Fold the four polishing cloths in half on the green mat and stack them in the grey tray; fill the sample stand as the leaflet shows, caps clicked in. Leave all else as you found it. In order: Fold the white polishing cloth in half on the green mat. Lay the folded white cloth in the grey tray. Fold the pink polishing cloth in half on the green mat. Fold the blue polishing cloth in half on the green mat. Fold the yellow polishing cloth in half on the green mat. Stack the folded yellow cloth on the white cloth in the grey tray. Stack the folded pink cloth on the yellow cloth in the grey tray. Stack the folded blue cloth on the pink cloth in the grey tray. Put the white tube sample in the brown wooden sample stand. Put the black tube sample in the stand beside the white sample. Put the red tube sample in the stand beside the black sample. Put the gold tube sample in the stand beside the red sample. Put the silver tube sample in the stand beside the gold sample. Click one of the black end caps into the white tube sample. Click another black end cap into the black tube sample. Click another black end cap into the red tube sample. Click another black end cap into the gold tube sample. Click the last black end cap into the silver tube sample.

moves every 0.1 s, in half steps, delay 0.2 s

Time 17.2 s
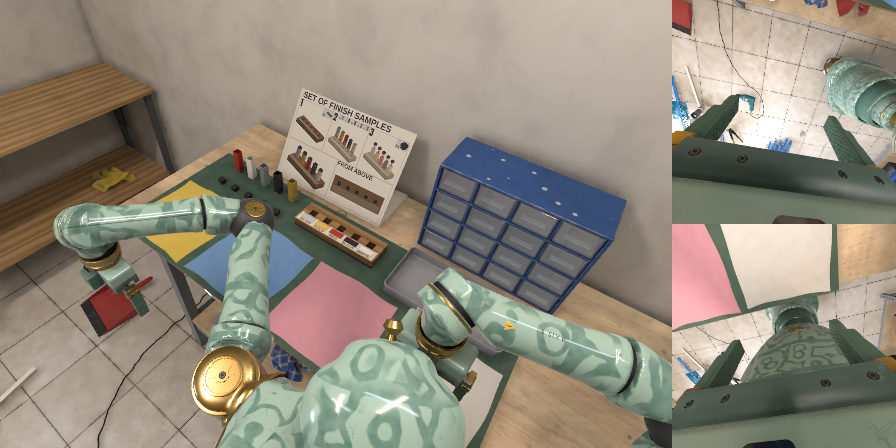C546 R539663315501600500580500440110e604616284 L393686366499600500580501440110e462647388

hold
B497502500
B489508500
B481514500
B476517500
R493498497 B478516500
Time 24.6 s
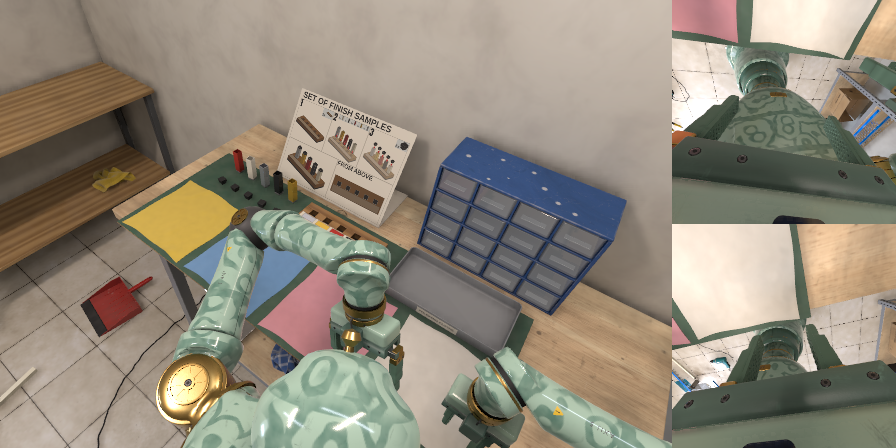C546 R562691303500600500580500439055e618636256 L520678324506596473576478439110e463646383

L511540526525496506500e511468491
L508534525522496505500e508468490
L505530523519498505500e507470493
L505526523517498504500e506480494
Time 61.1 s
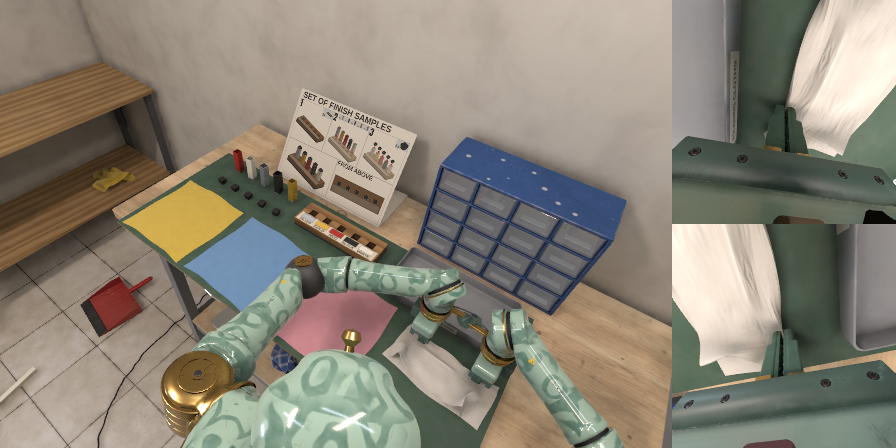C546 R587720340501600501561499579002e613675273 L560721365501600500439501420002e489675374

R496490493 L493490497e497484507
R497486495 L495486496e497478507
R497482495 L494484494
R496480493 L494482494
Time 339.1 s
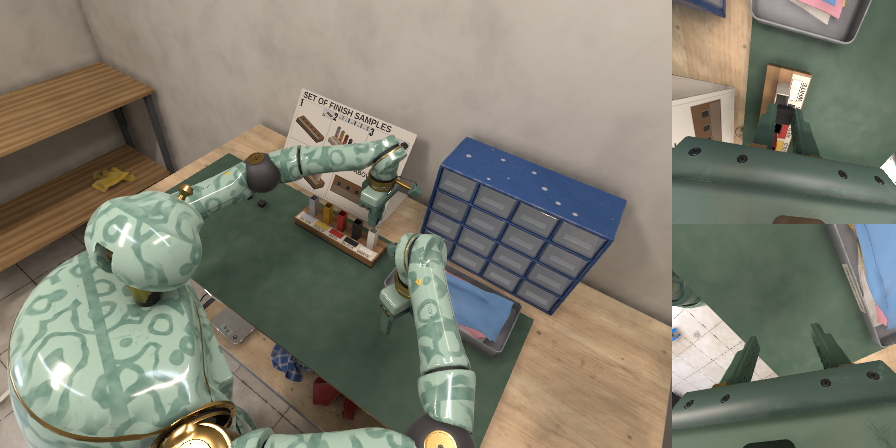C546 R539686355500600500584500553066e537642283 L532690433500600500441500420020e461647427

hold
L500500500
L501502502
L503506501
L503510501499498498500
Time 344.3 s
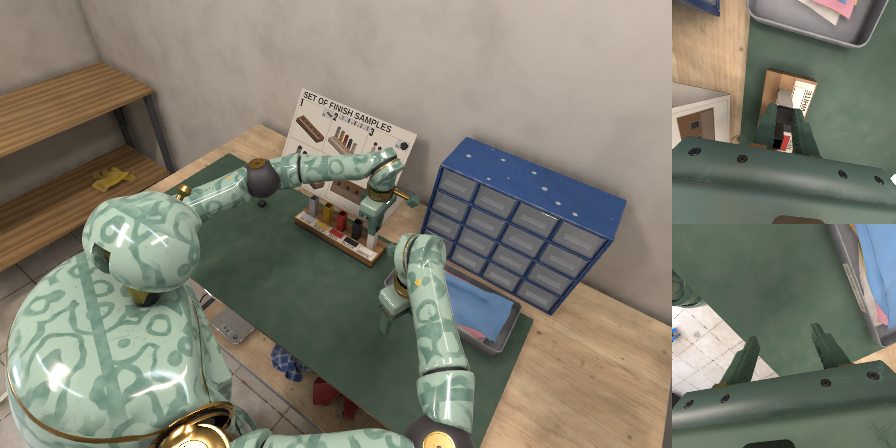C546 R538686354500600500585500553066e537642283 L532698433501600500441501419020e461652428

L501524502
hold
hold
L499522503
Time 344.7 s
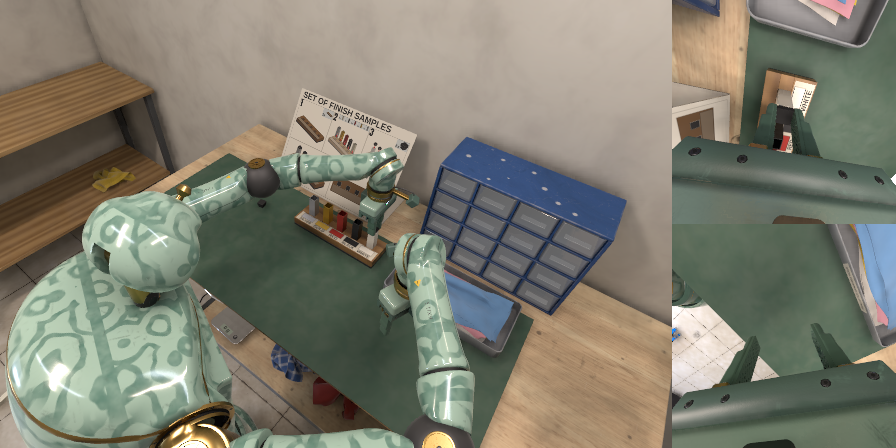C546 R538686354500600500585500553066e537642283 L532698433501600500441501419020e461652428

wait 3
L501528502
L501532502
hold
L501532502
L499534503
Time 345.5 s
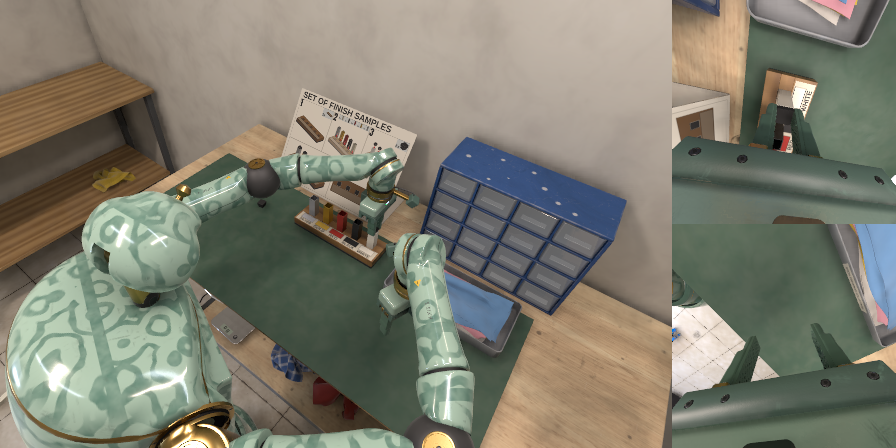C546 R538685354500600500584500553066e537642283 L532698433501600500441501419020e461653428

L499536503
hold
L501536502
hold
hold
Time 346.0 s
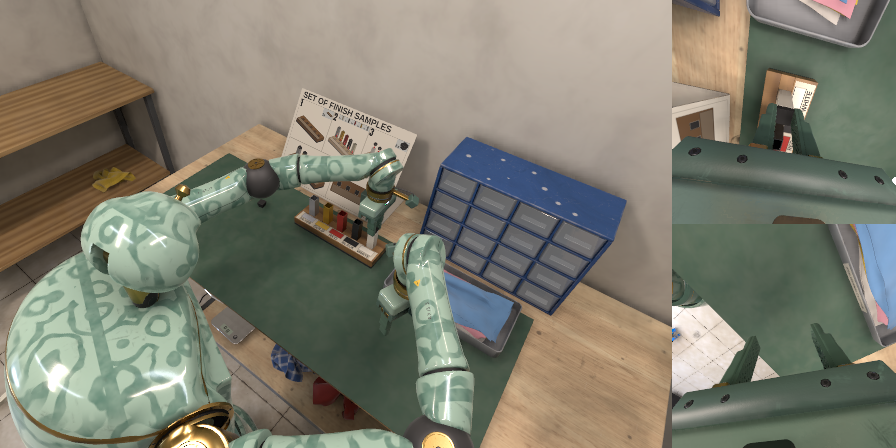C546 R538685354500600500585500553066e537642283 L532698433501600501441501419020e461653428

L501538502
hold
hold
L501536502
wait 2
L501516502498500501500
L501528502
hold
L498526501
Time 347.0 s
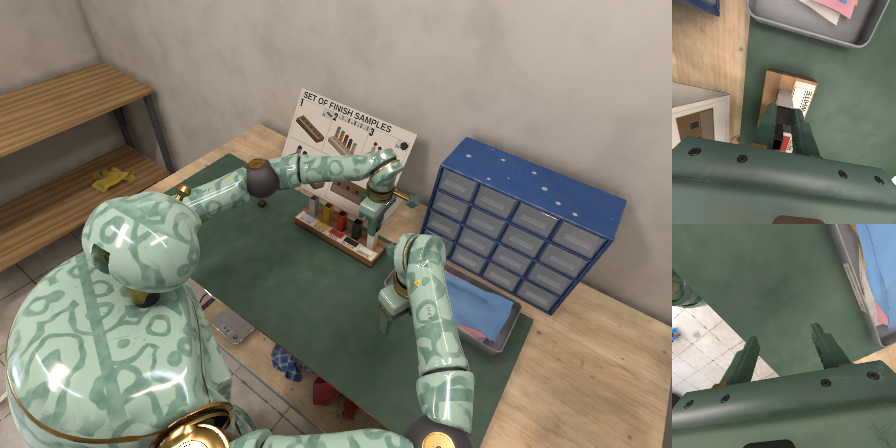C546 R538686354500600500585500553066e537642283 L532698433501600500441501419020e460653429

hold
L501524502
hold
hold
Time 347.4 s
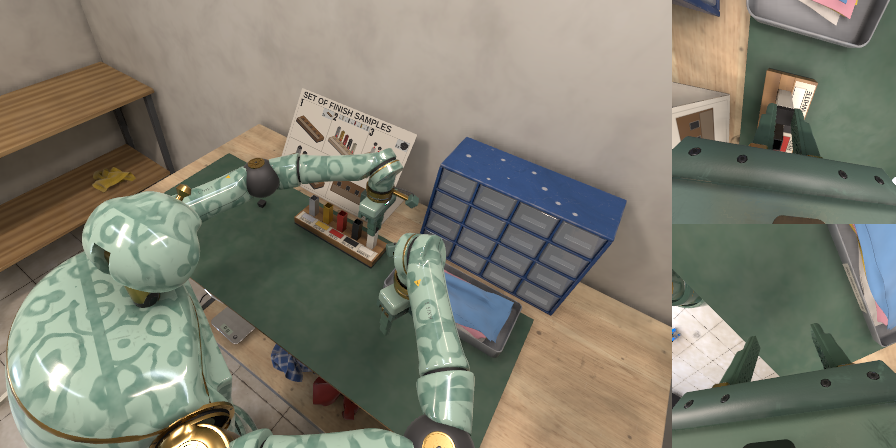C546 R538685354500600500585500553066e537642283 L532698433502600500441501419020e460653429

L501518502
L501510502
L500502500
L500496500
L498494501
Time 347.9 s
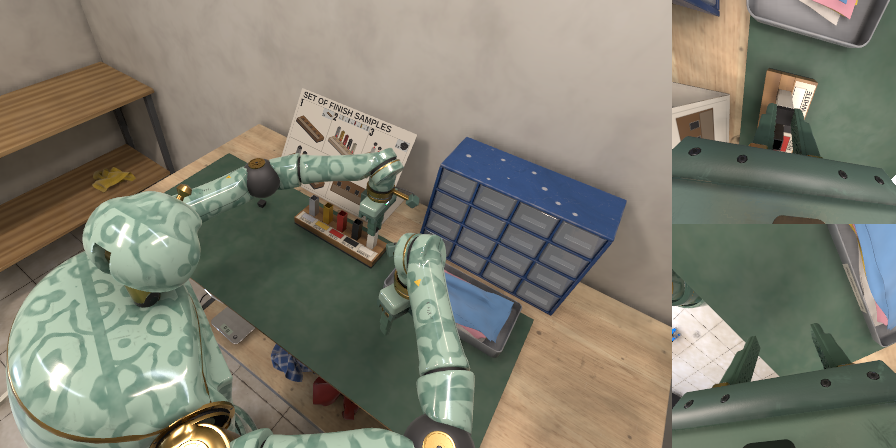C546 R539686354500600500585500553066e537642283 L532698433501600500441500419020e460652429

hold
hold
hold
L500502500
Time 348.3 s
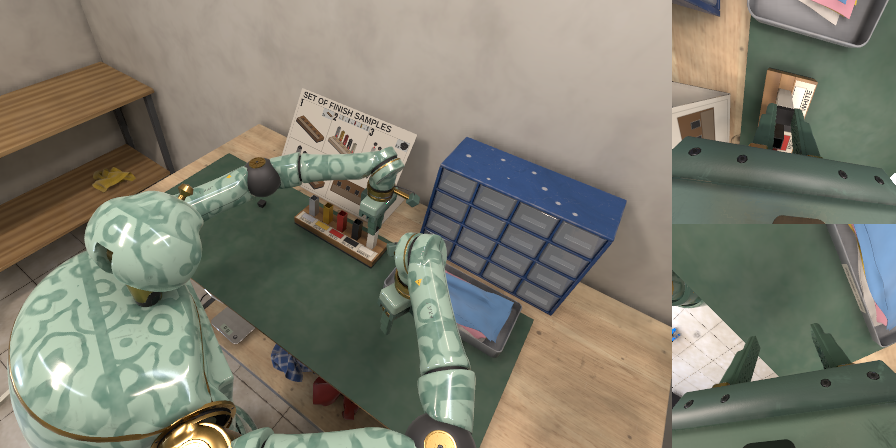C546 R539686355500600500585500553066e537642283 L532698433501600500441500419020e460652429

L500504500
L499504498
L499504498500500500515
hold
hold
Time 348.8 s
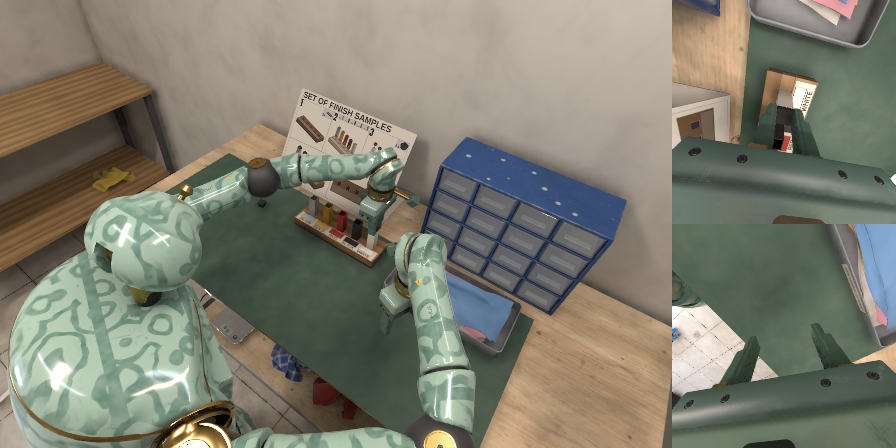C546 R539686355500600500585500553066e537642283 L532698433501600500441500419020e460652429

hold
hold
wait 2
L498484501
L498470501
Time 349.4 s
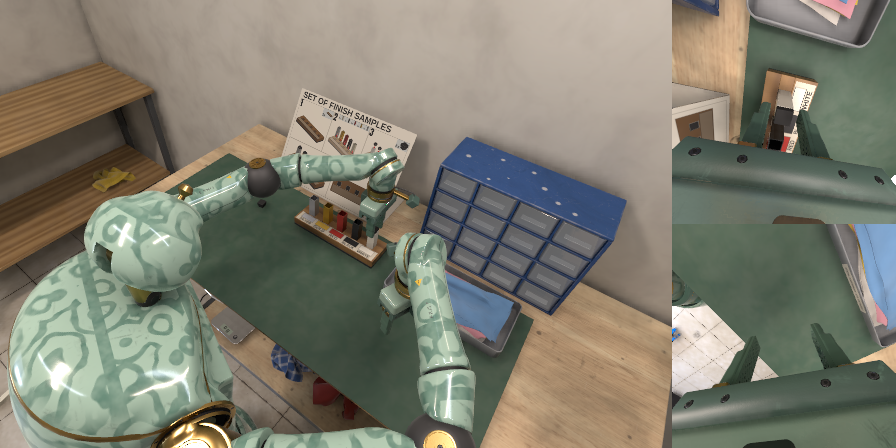C546 R539686355500600500585500553066e537642283 L532699433501600500441500419035e460652429

L494466501
L489474505
L477482512501498502500
L463490520501496502500
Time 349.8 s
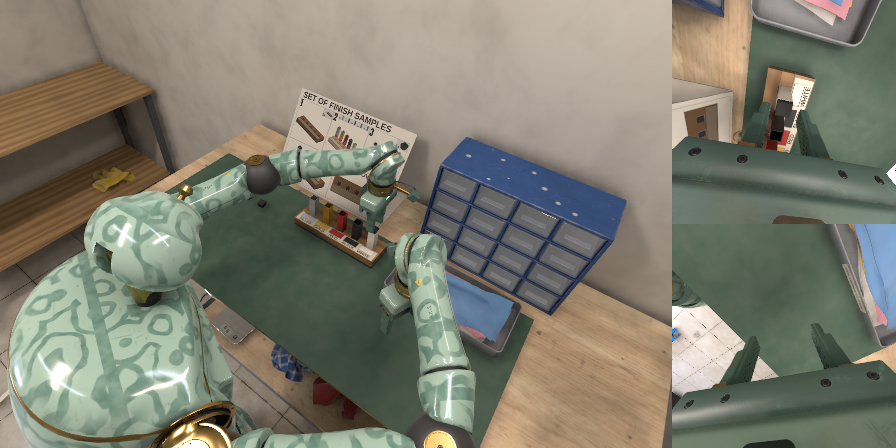C546 R539686355500600500585500553066e537642283 L531693433501600500441500419035e460649429

L445494529500496500500
L433494536
L420496542498496501500
L414496543
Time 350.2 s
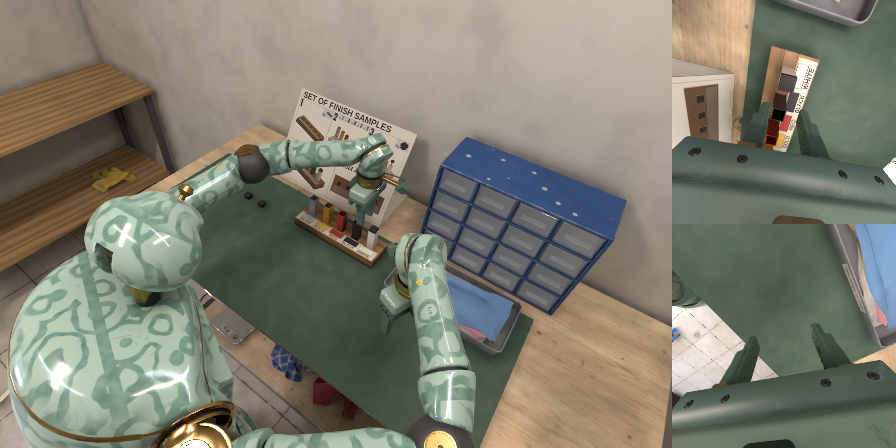C546 R539686355500600500585500553066e537642283 L521691439501600500443501418035e450649440

L404496547500496500500
L401496549500496500500
L399498553
L400498552499498503500
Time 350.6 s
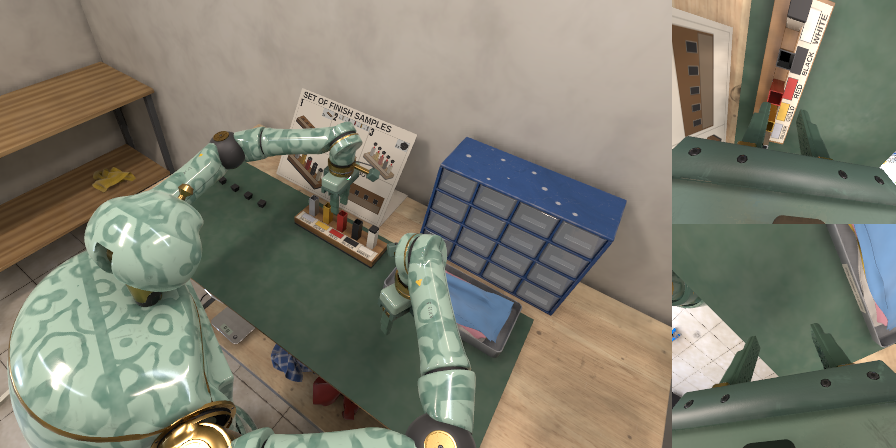C546 R539686355500600500585500553066e537642283 L503691449501600500446501416035e432650453

L404498550499496503500
L407498548
L414500543499496503500
L419502540501496502500
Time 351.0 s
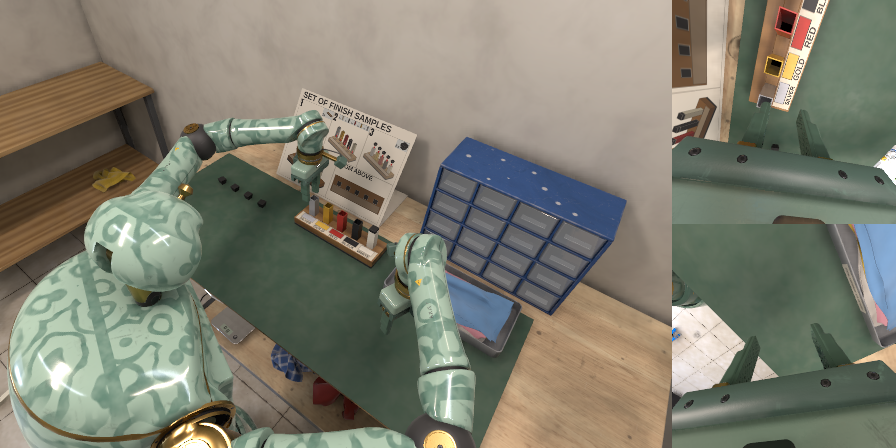C546 R539686355500600500585500553066e537642283 L483691459500600500447500415035e412650460

L421512539500496500500
L419522540500496500500
L419534540499496503500
L422540538499496503500
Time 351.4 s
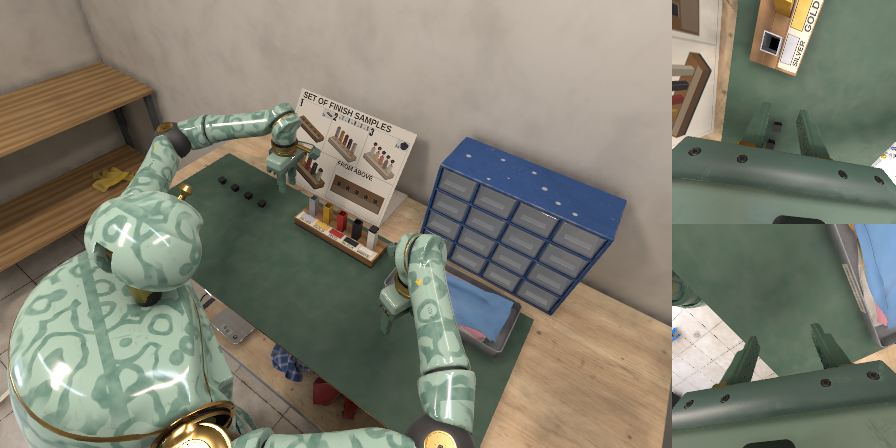C546 R539686355500600500585500553066e537642283 L466693467501600500450500413035e396653462

L431548533500496500500
L442552528500496500500
L458556523
L474556518501498502500
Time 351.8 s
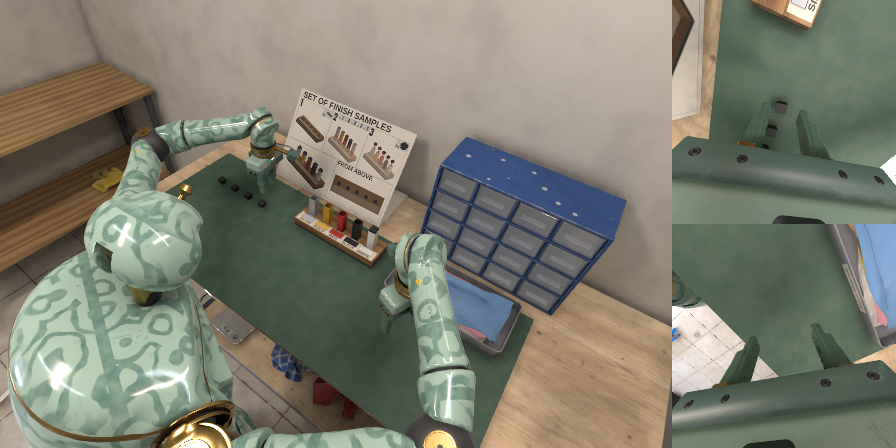C546 R539686355500600500585500553066e537642283 L452703475500600500452500412035e382657461

L486548511
L491534505
L496518500
hold
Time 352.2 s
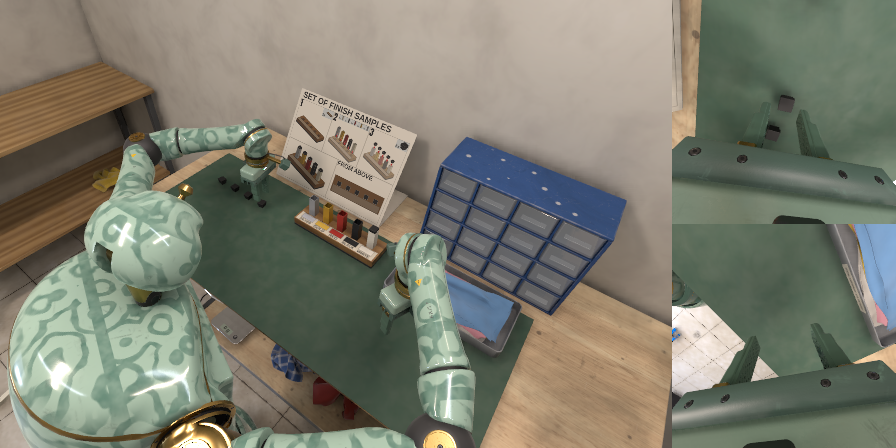C546 R539686355500600500585500553066e537642283 L448713478499600500453500412035e379660460

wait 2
L501500497
L501504497499498498500
L501510494
L501514494499498498496
